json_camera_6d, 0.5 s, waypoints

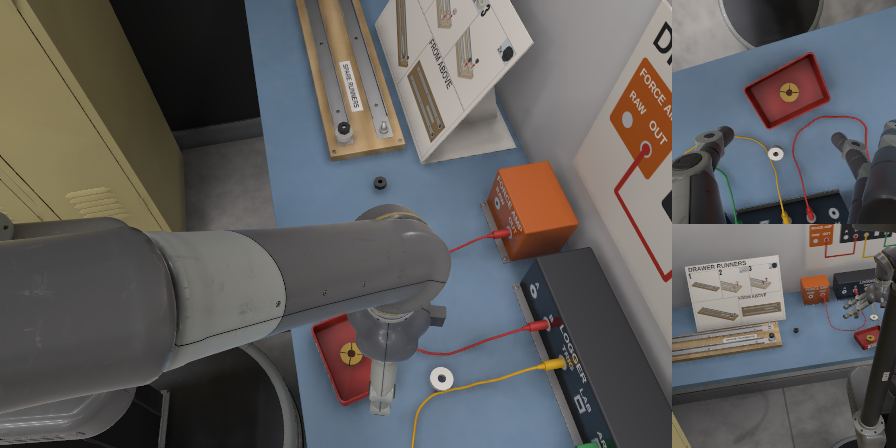R 69 171 736, 5 50 86, 13 -86 49, 133, tips 0 -80 176, 30 125 157, 0 76 178, -30 125 156. Camera 820, -5 -51 -86
{"arm": {"position": [0.069, 0.171, 0.736], "rotation": [-0.990, -0.089, 0.106, 0.129, -0.861, 0.492], "gripper": 0.133, "thumb": [0.000, -0.080, 0.176], "index": [0.030, 0.125, 0.157], "middle": [0.000, 0.076, 0.178], "ring": [-0.030, 0.125, 0.156]}}

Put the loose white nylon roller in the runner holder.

{"arm": {"position": [0.145, 0.194, 0.737], "rotation": [-0.542, -0.707, 0.455, 0.838, -0.499, 0.223], "gripper": 0.099, "thumb": [0.000, -0.067, 0.176], "index": [0.030, 0.125, 0.156], "middle": [0.000, 0.054, 0.178], "ring": [-0.030, 0.125, 0.157]}}
